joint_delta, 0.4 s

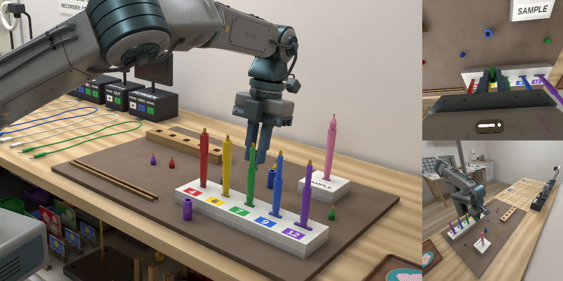R joints -105 -57 -116 77 -51 86 2, 473 -393 909, -17 4 -98, -23 -97 0, 16. Torso joints 447. Camera -398 -722 1281, 84 41 -35, 45 -89 3

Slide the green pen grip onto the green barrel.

R534559540456537586450484
